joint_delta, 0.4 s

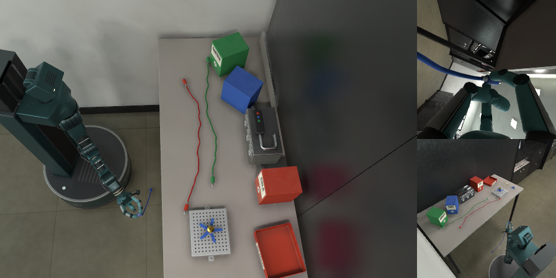R joints 45 -2 117 6 -56 -6, 461 -344 577, 77 -62 15, -12 9 99, 25, tips 0 30 106, 14 8 150, -14 8 150. Torso joints 243. Base. Camera 758 -691 2377, 0 42 -91, 99 14 7

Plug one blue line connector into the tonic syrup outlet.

R500499495501506499485t500500500i484490490m516490490 T544
